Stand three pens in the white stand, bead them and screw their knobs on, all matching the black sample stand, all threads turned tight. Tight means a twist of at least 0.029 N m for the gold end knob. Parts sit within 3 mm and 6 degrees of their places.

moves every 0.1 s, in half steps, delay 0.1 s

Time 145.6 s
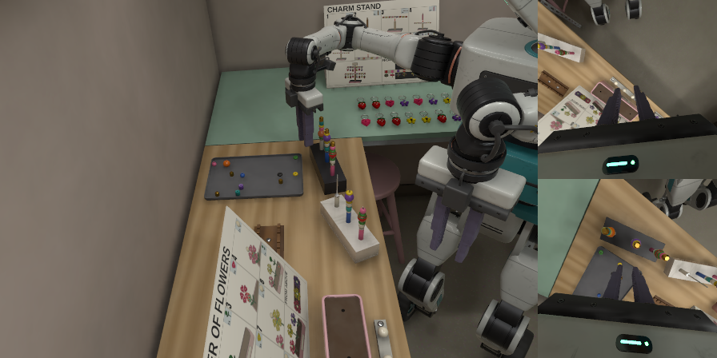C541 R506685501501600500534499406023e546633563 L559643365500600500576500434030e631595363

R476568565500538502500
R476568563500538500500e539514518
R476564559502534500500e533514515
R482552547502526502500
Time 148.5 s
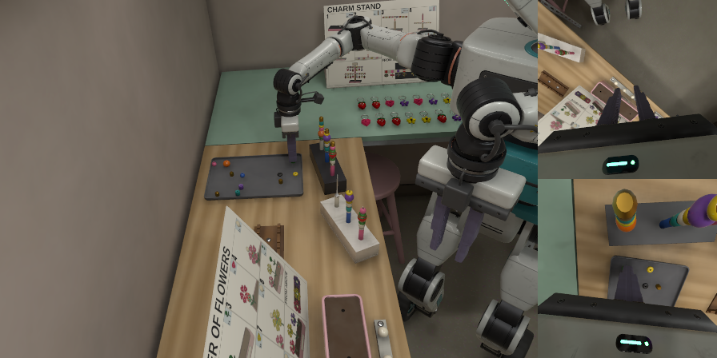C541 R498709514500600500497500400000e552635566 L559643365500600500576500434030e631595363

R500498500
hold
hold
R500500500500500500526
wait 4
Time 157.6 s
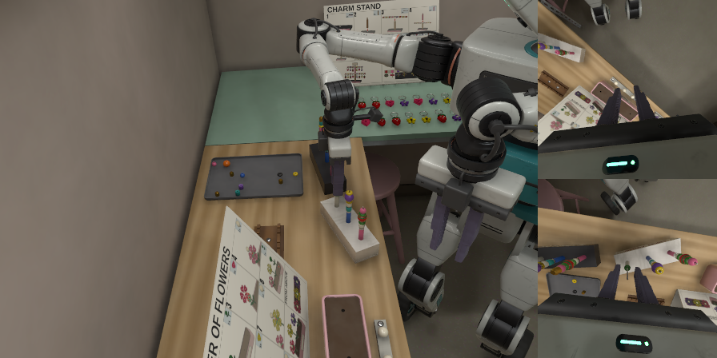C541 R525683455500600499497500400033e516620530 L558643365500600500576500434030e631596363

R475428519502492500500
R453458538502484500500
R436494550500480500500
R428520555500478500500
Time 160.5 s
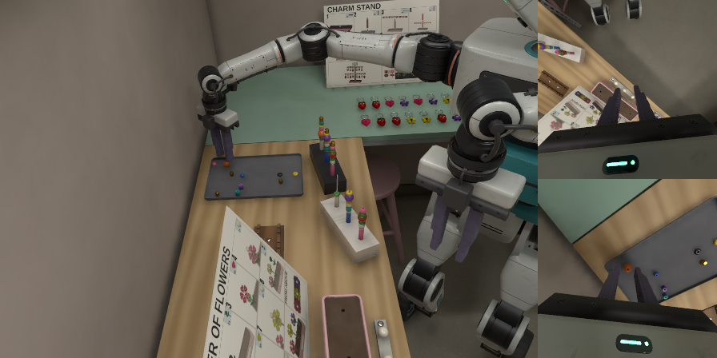C541 R445706517500600500575500434033e518625533 L559643365500600500576500434030e631595363

R500536496
R500528498
R500516500
hold
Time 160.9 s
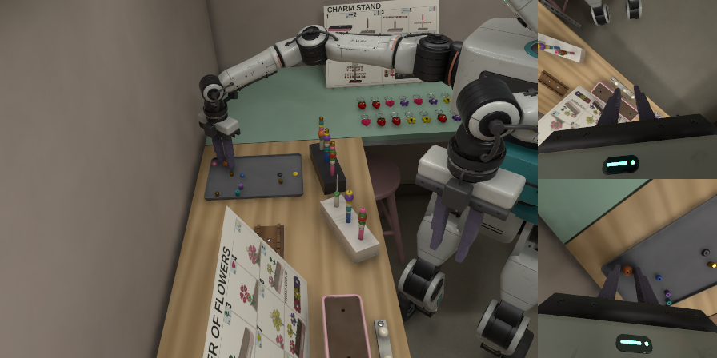C541 R446713516500600500575500434033e517626531 L558643365500600500575500434030e631595363

hold
hold
hold
R500500500500500500467
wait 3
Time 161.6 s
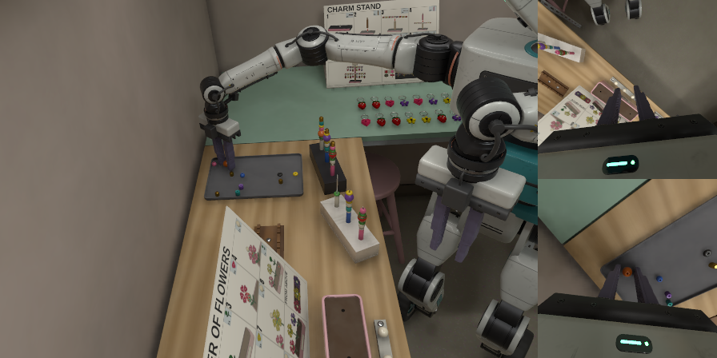C541 R446713516500600500575500434033e517626531 L559643365500600500576500434030e631595363

hold
hold
R500488500
R502468498
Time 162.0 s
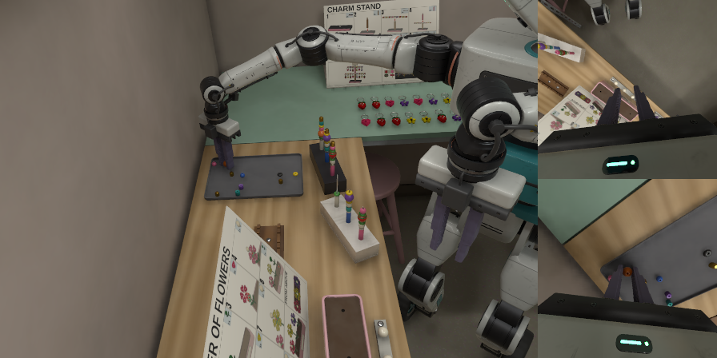C541 R446712516500600500575500434021e517626532 L558643365500600500576500434030e631595363

R517452487
R539444471
R560446456
R572456447
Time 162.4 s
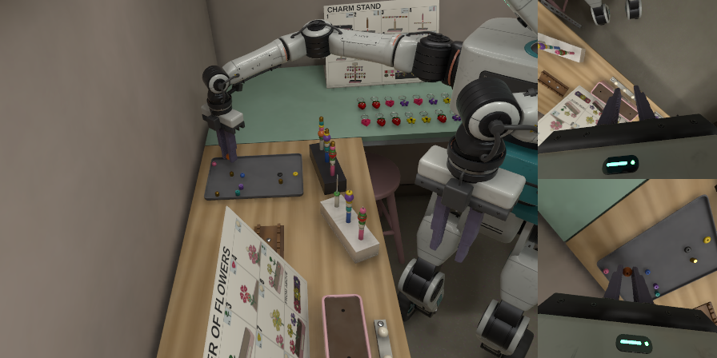C541 R453701510499600500575501434021e522625541 L559643365500600500576500434030e631595363

R578464441
R580468441500500496500
R580468441
R580468441
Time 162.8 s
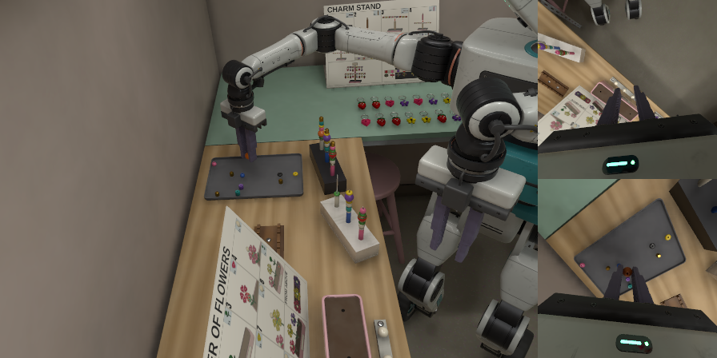C541 R470693497499600500575501434021e527626547 L559643365500600500576500434030e631595363

R580468441
R580466439
R580466439
R582468439
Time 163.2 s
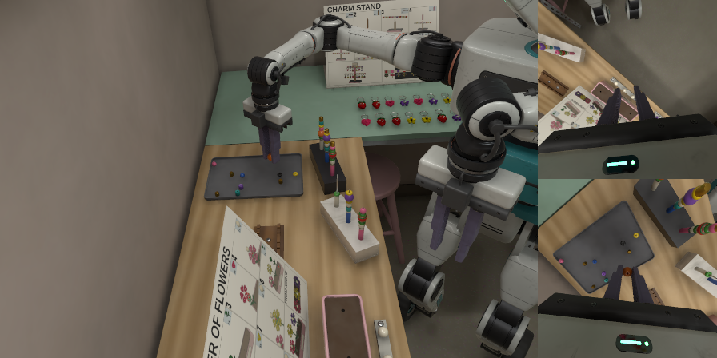C541 R487685485499600500575501434021e528625548 L559643365500600500576500434030e631595363

R582468441
R580466441
R580466439
R580468439
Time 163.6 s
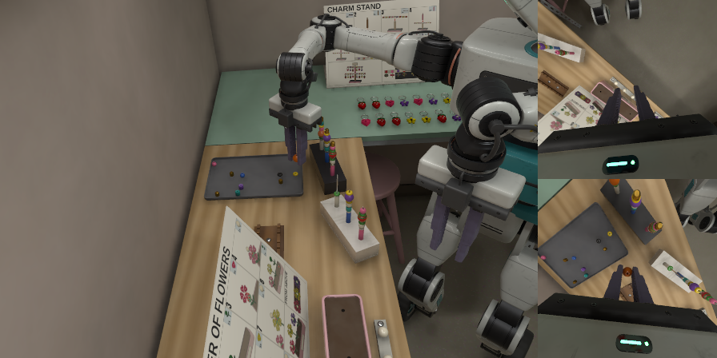C541 R505677472499600500575501433021e524624543 L559643365500600500575500434030e631595363

R580470439e472474457 Le500500500
R580470441
R568474451
R551486462
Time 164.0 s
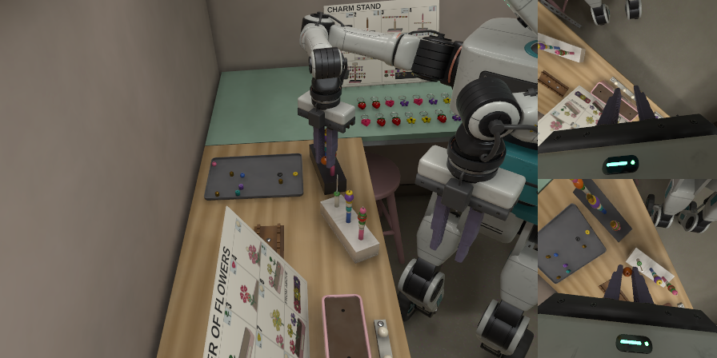C541 R521671460499600500575501434021e518618533 L559643365500600500576500434030e631595363

R531492477
R512496490
hold
hold
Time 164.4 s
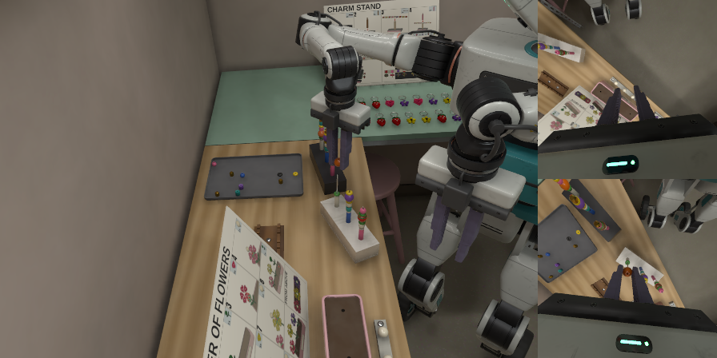C541 R526670457500600500575500434021e517616530 L559643365500600500575500434030e631595363

hold
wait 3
R496512494
R494522488
R494524492
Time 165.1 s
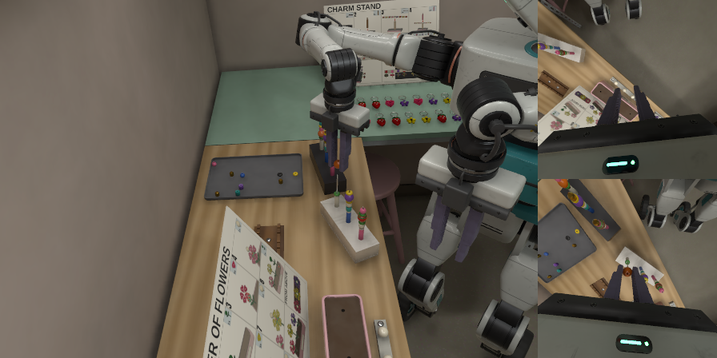C541 R525672455501600500575500434021e516616529 L559643365500600500576500434030e631595363

R498520496
R500518500
R500518500
R500526500
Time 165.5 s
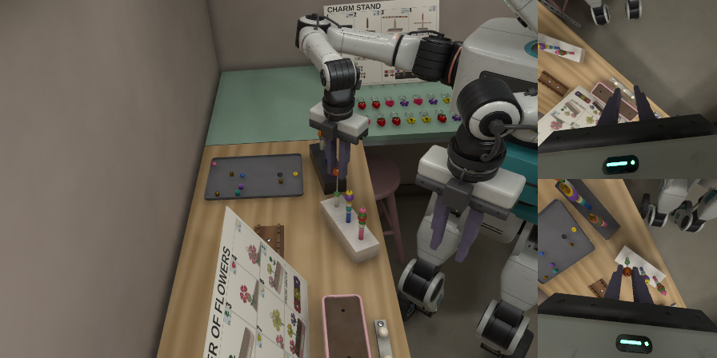C541 R525677455500600500575500434021e516617529 L559643365500600500576500434030e631595363

R500536500
R500540502
R500540500
R500540500
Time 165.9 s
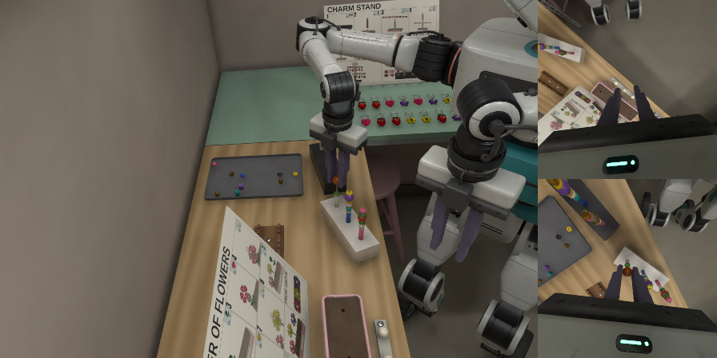C541 R525685455501600500575500434021e516620530 L559643365500600500576500434030e631595363

R500536500
R500524500
R500514500
hold
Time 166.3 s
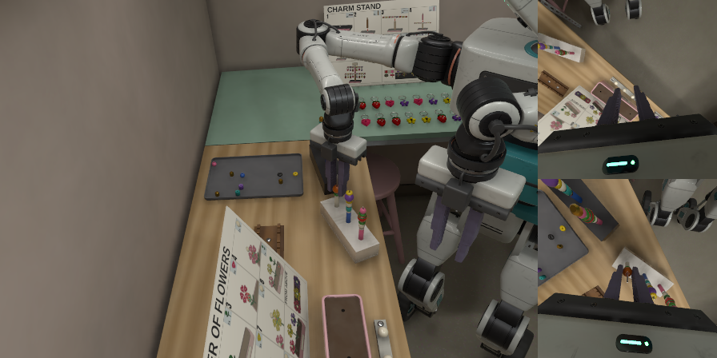C541 R525691455500600500575500434021e516621530 L558643365500600500576500434030e631595363

hold
R500500500
hold
R500500500500500500510
R500500500500500500508
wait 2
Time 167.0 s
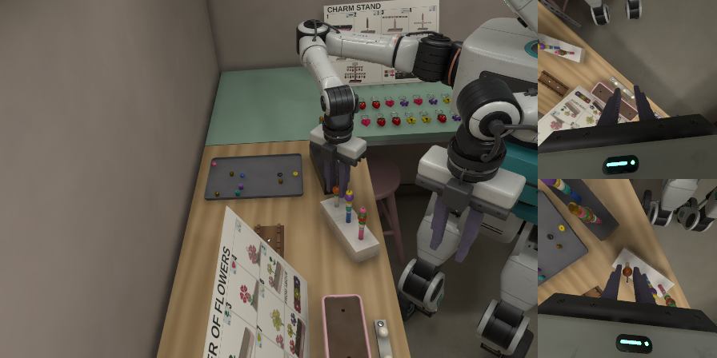C541 R524691455500600500575500434029e516621530 L559643365500600500576500434030e631595363

R500496500
R500478500
R500454500
R500426500e502474498
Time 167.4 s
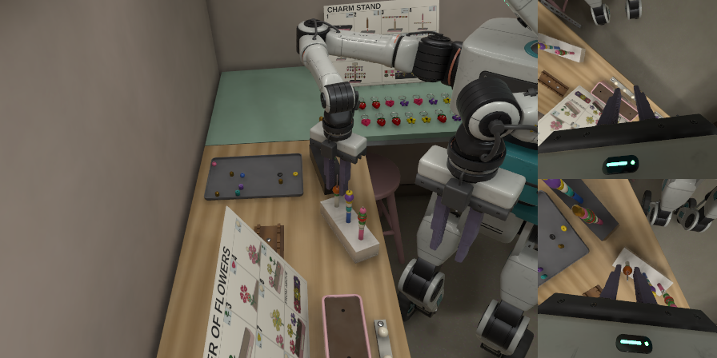C541 R525686455500600500575500434029e516620530 L558643365500600500575500434030e631595363

R496410502500498500500e502470498
R481430513502486500500e504488508
R467464525502474500500
R455494534502468500500
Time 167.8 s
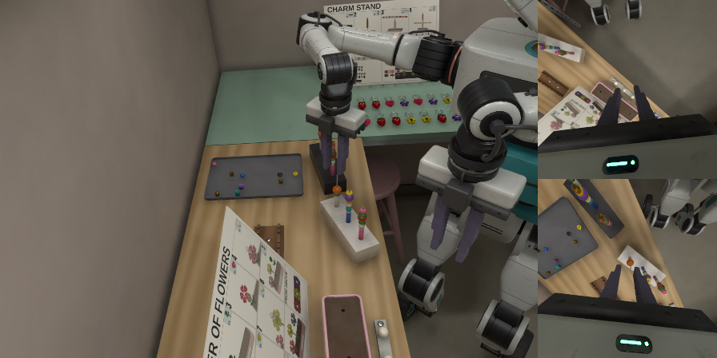C541 R522672457500600500579500439029e517617530 L559643365500600500575500434030e631595363

R449510538504466500500
R451516536504466502500
R455516532502464502500
R455518532502464502500
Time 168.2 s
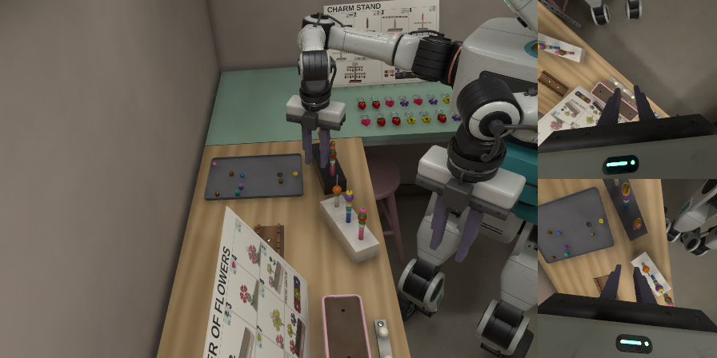C541 R511674465499600502592501461029e520620536 L558643365500600500575500434030e631595363

R453520534502464502500
R451522536502462502500
R451520536502462502500
R453520536504464502500
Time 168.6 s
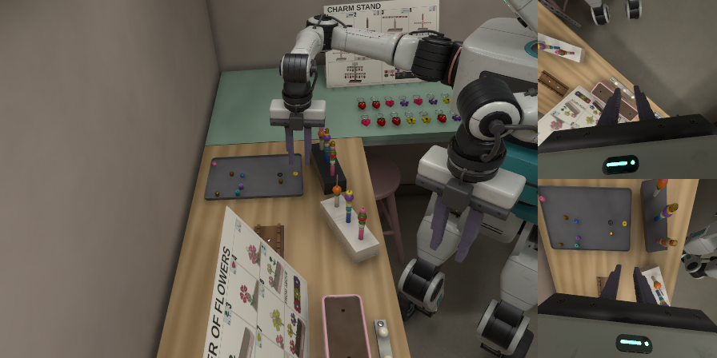C541 R499679473498600502600502493029e523623542 L559643365500600500575500434030e631595363

R451520534502464502500
R451520534502464502500
R451520536502464502500
R449522538502464502500
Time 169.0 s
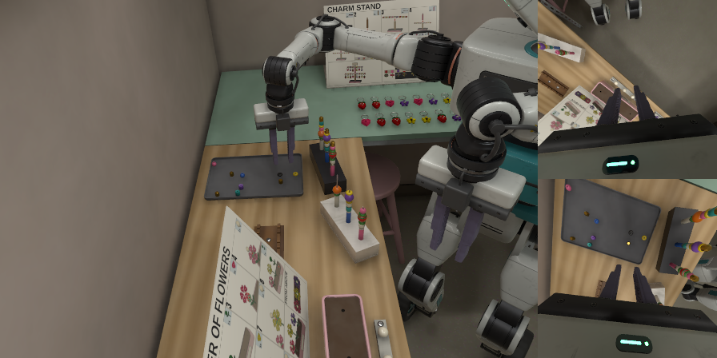C541 R488683481496600503598503520029e525625545 L559643365500600500576500434030e631595363

R449522538502464502500
R451520536502462502500
R451520534502462502500
R453520532504464502500
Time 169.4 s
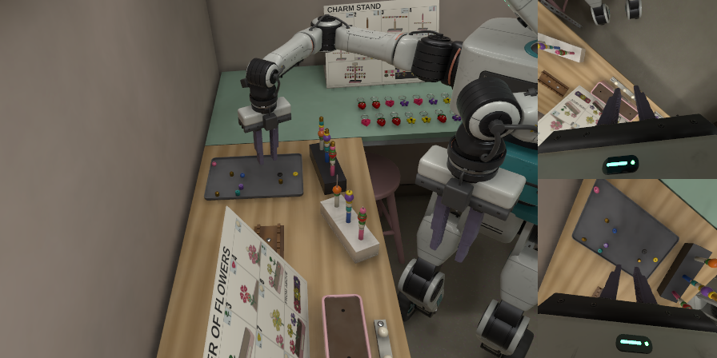C541 R479687488495600503590503544029e527625546 L559643365500600500576500434030e631595363

R453518532504464502500
R453518534502464502500
R453520534502464502500
R451520534502464502500
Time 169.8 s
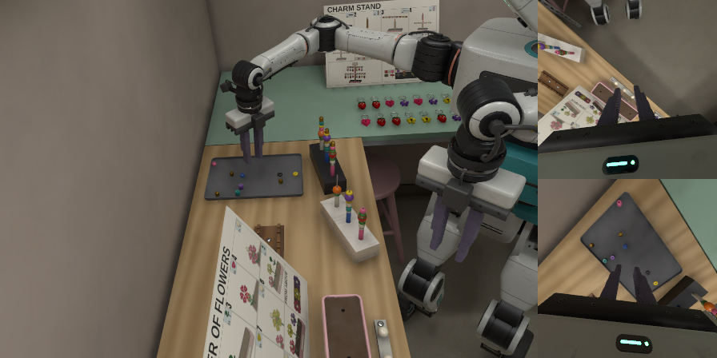C541 R467692497493600503572503569029e526625546 L559643365500600500575500434030e631595363

R451520534502464502500
R451520534502462502500
R451520534502462502500
R451520534502464502500
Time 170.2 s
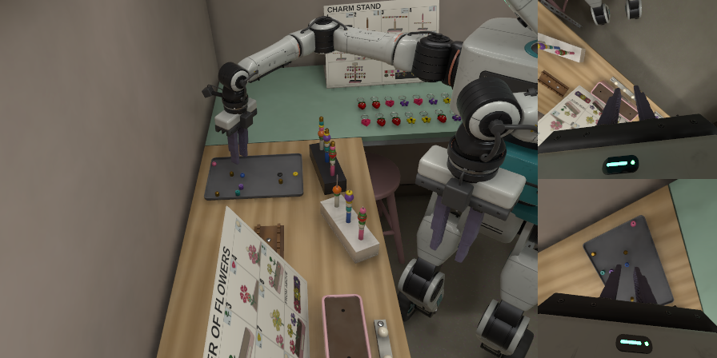C541 R456697504492600502550502586029e524625543 L559643365500600500575500434030e631595363

R451520534504464502500
R451520536504464502500
R451520534502464502500
R451520534502464502500e481492469 Le500500500
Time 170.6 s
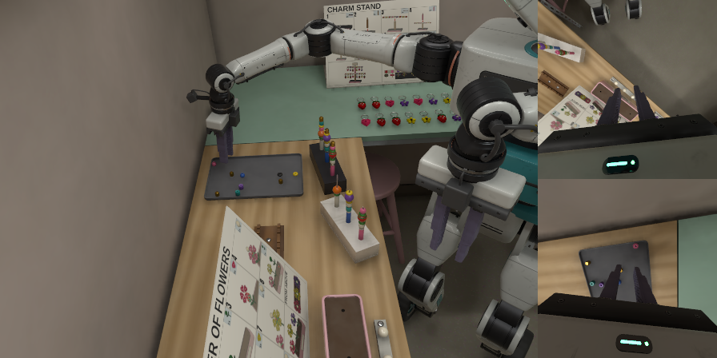C541 R446701511491600502528501596029e522625540 L559643365500600500575500434030e631595363

R455518532502466502500
R463510525502472502500
R477512519502480502500
R486506509
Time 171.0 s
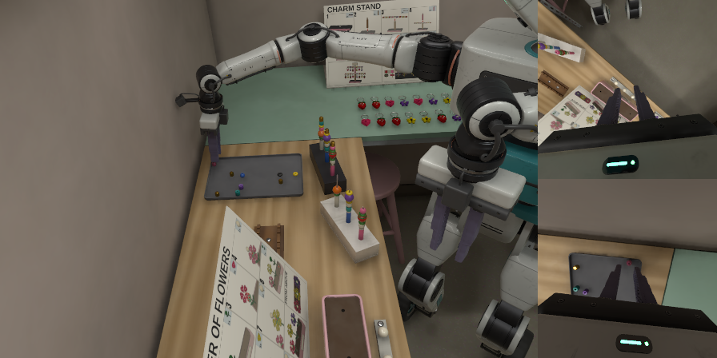C541 R437705517490600500504500600029e517624531 L558643365500600500575500434030e631595363

hold
R500500500502500500500
hold
R500500500500500500500
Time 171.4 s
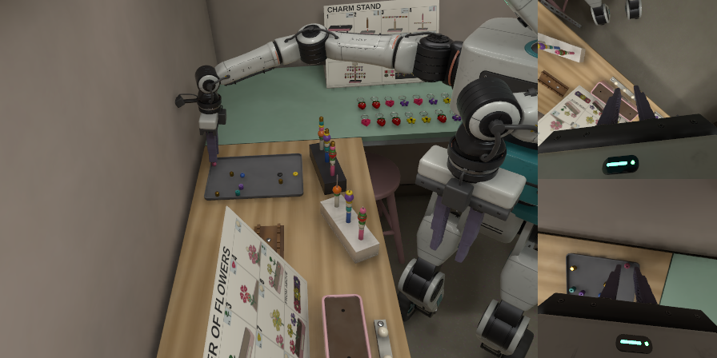C541 R437705518490599501503500600029e516625530 L559643365500600500576500434030e631595363

hold
hold
hold
R500500500500500500493
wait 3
R500504500
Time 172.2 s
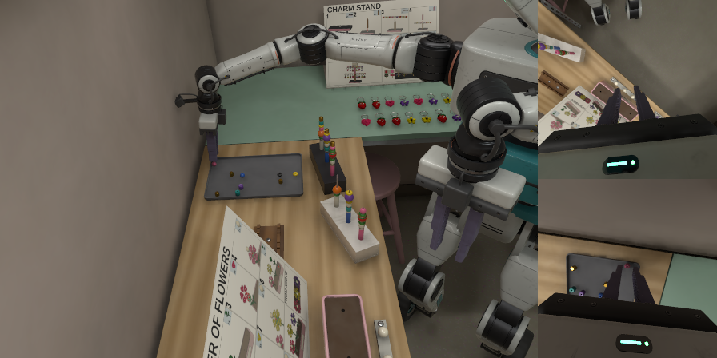C541 R436705518490599500503500600022e516625531 L559643365500600500575500434030e631595363

R502518500
R502534500
R500536498
R500530498
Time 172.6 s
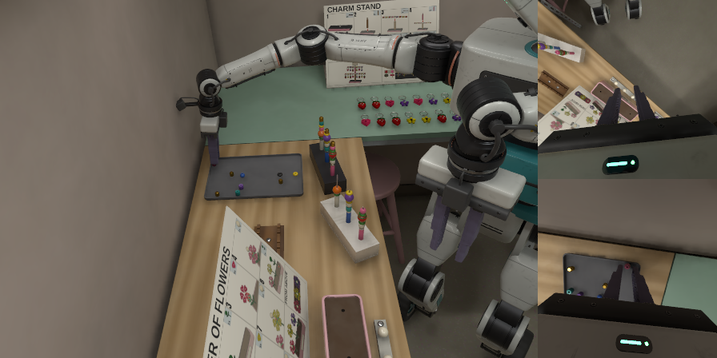C541 R437710518490599500503500600022e516626529 L559643365500600500575500434030e631595363

R500516500
hold
hold
hold
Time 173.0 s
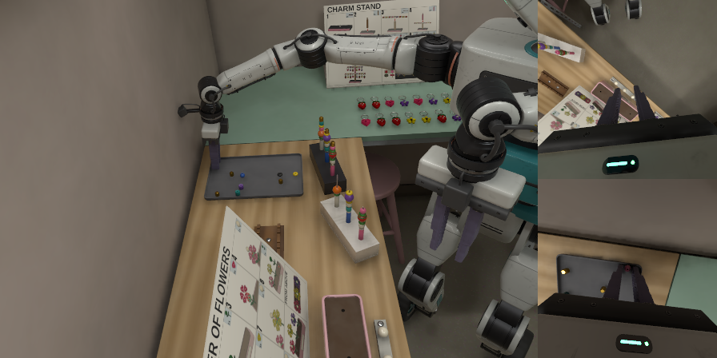C541 R437713518490599500503500600022e516627529 L559643365500600500575500434030e631595363

hold
R500500500500500500478
hold
hold
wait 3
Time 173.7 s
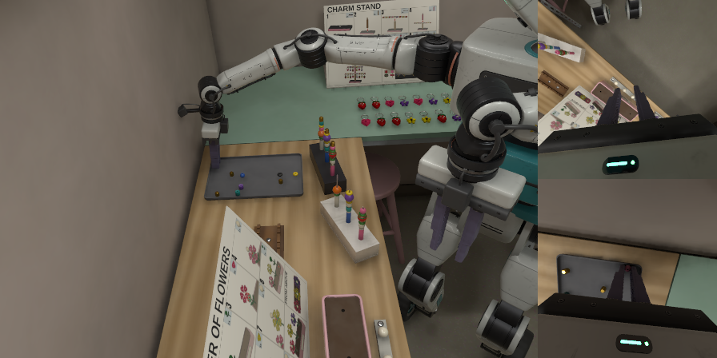C541 R437713518490599500503500600013e516627529 L559643365500600500576500434030e631595363

R500488498
R502466498
R519450487500504500500
R543446470500510500500
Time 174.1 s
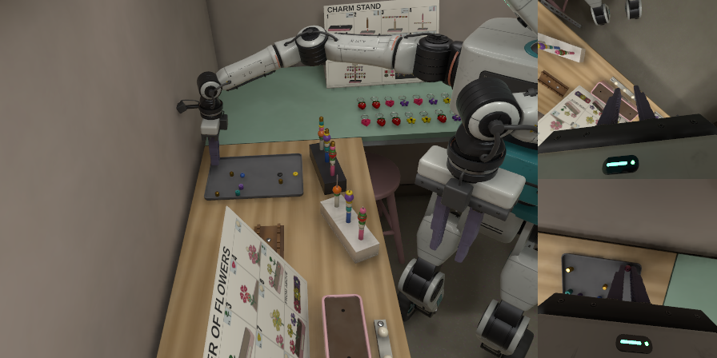C541 R437708517489599500503500600013e516626530 L558643365500600500576500434030e631595363

R566450454500516500500
R580458445500518498500
R586466439500520498500
R586470437498520496500
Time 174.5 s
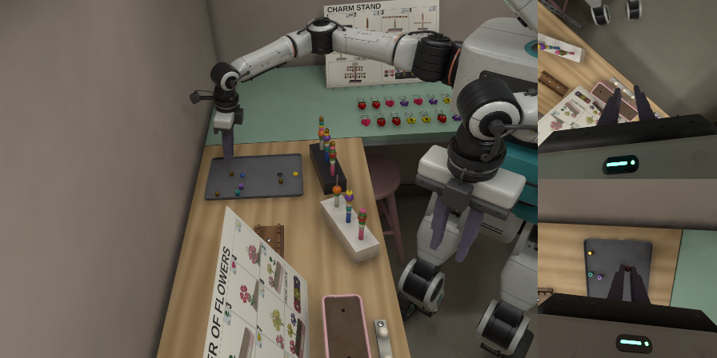C541 R454697505488599502517500599013e525625545 L559643365500600500576500434030e631595363

R586470437498520496500
R588468437498520496500
R588468439500520498500
R588468437500520498500
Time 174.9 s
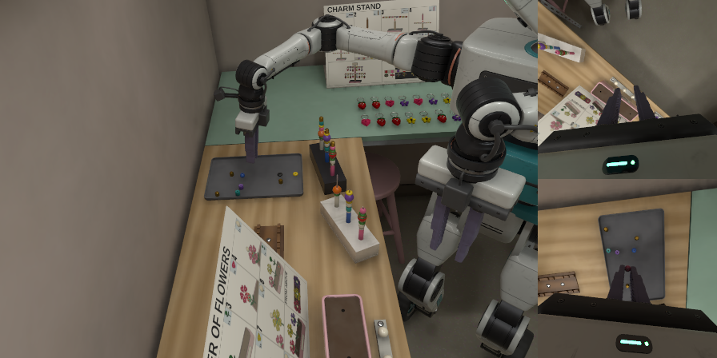C541 R473689492489599504532500595013e528626548 L559643365500600500576500434030e631595363

R588470437500520496500
R588470437498518496500
R588468437498518496500
R588468437500520496500
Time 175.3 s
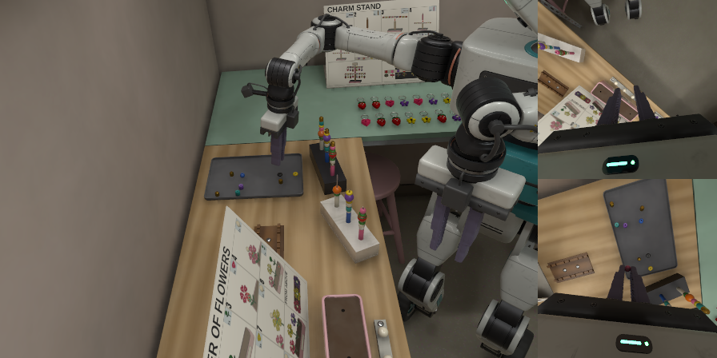C541 R492682478489599505545501589013e525624545 L559643365500600500575500434030e631595363

R589468435500520496500
R589468435500520498500e470474451
R588468437500520498500e468468445
R586470437500520496500e468462439
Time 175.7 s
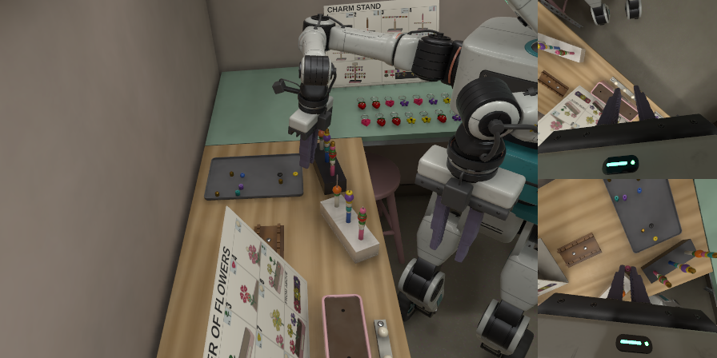C541 R511675464490599506559501581013e519619535 L559643365500600500575500434030e631595363

R576474447500516496500
R558480460500512498500
R537488475498508498500
hold
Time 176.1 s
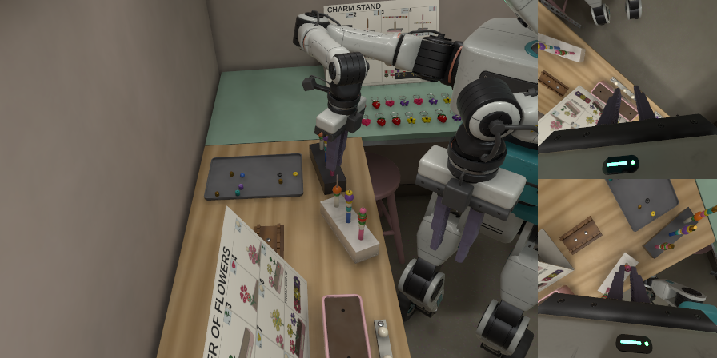C541 R524670456491599507566500575013e514613524 L559643365500600500576500434030e631595363

R502500498500500498500
hold
hold
hold
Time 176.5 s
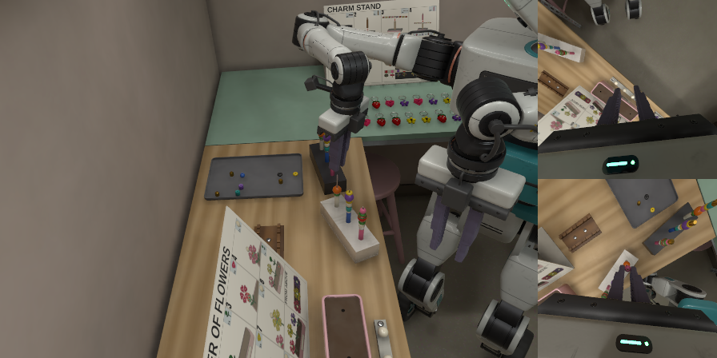C541 R524670455492599507566500575013e514613524 L559643365500600500575500434030e631595363

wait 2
R506510492
R510520488
R508522492
R504520498
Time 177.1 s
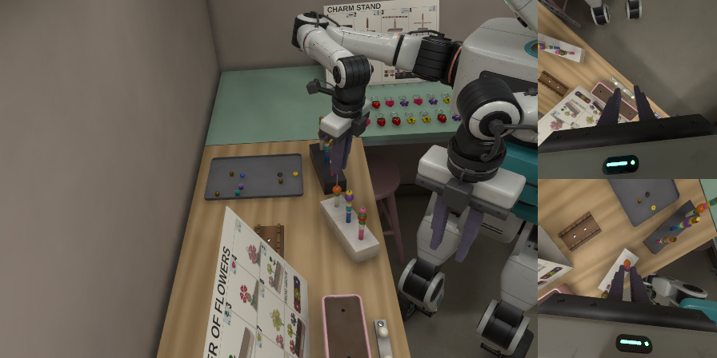C541 R525673454492599507566500575013e514614522 L559643365500600500576500434030e631595363

R500518500
R500520500
R500526500
R500532500
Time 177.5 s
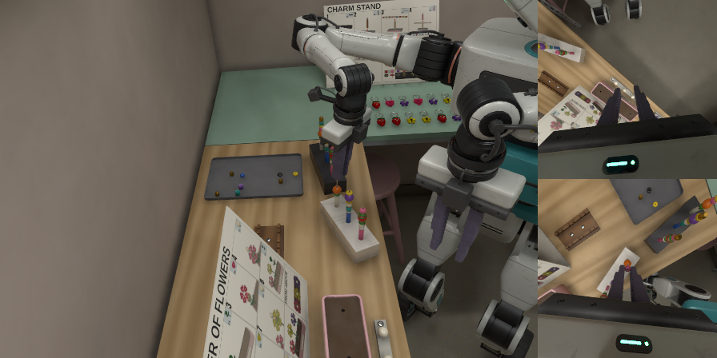C541 R526677454492599507566500575013e514615522 L559643365500600500576500434030e631595363

R500536500
R500534500
R502524500
R500512500
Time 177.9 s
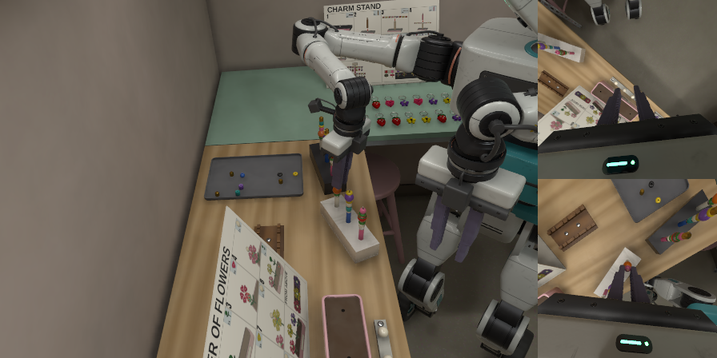C541 R526685454492599507566500575013e513617522 L558643365500600500576500434030e631595363

R500506500
hold
hold
hold
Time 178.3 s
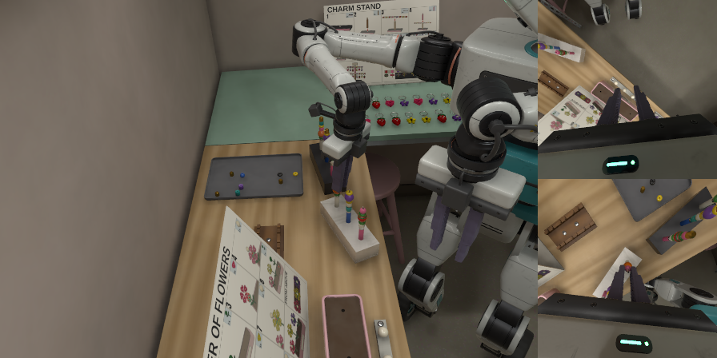C541 R526686454492599507566500575013e513618522 L559643365500600500576500434030e631595363

R500500500500500500513
hold
hold
hold
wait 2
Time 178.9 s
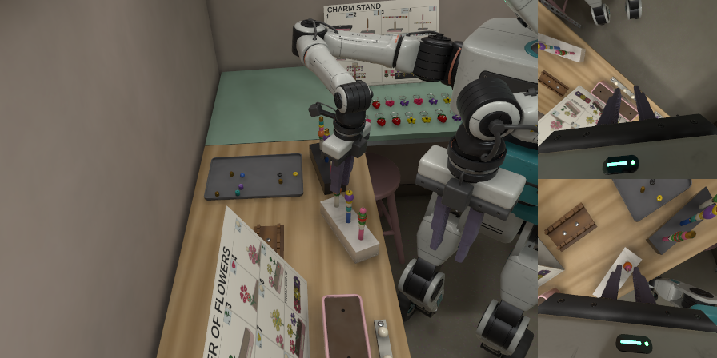C541 R526686454492599507566500575026e513618522 L559643365500600500576500434030e631595363

R500488500
R500466500
R496444506500498500500
R489428516500494498500e509480518
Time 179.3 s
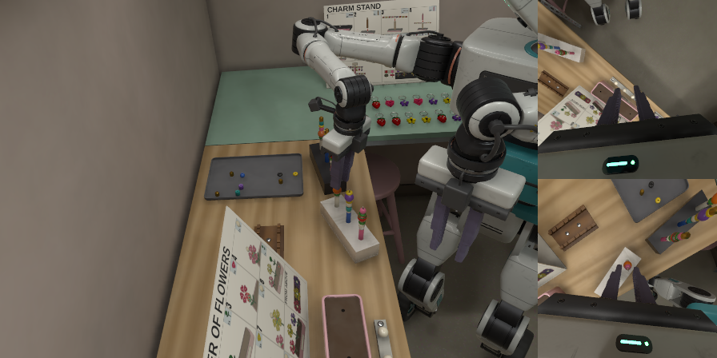C541 R526681454492599507566500575026e513617522 L558643365500600500576500434030e631595363

R479444535500486498500
R466488559498476496500
R459528573498470496500
R457550572500468496500
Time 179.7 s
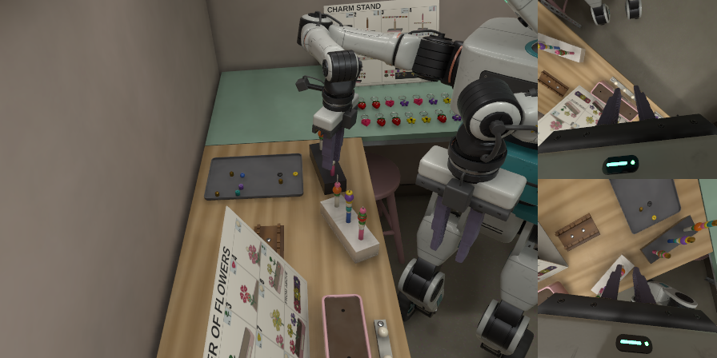C541 R519675466494600504553500585026e520620537 L558643365500600500575500434030e631595363

R457560570500468496500
R457564570500468496500
R457564572498468496500
R457564572498468496500e554530550
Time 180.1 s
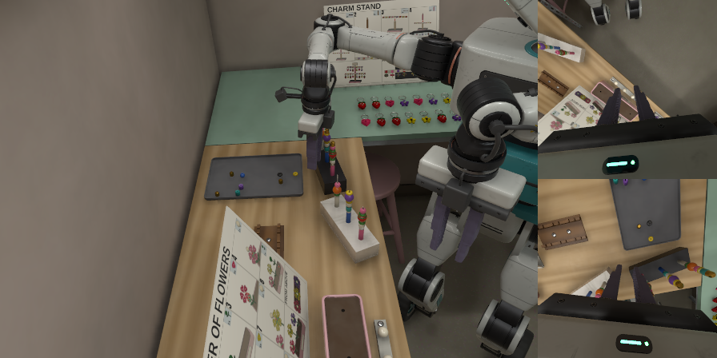C541 R510686479497600502534499594026e529626549 L559643365500600500576500434030e631595363

R457564572498468498500
R457564570498468498500
R466556563500472498500
R474540547500480498500
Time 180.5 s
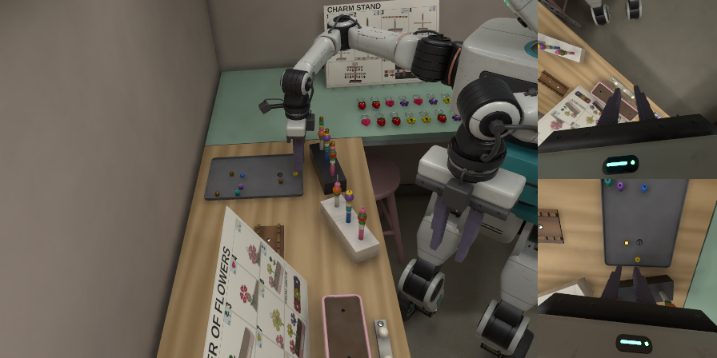C541 R501702496500600500508500600026e541631560 L558643365500600500576500434030e631595363

R483524527500488500500
R492510510
hold
hold
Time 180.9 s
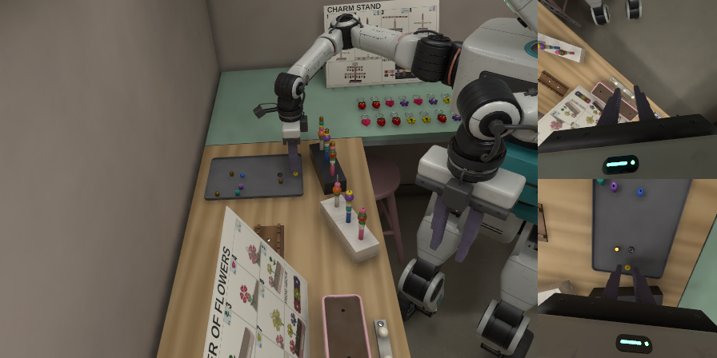C541 R498705500500600500503500600026e543631561 L559643365500600500576500434030e631595363

hold
hold
R502518502
R504534502e500502500
R504536502e498504498
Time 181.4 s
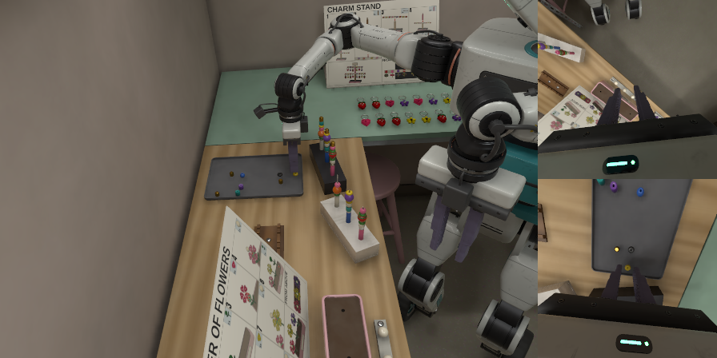C541 R498707500500600500503500600026e543631561 L559643365500600500576500434030e631595363

R500528500e496504496
R500516498
hold
R500500500
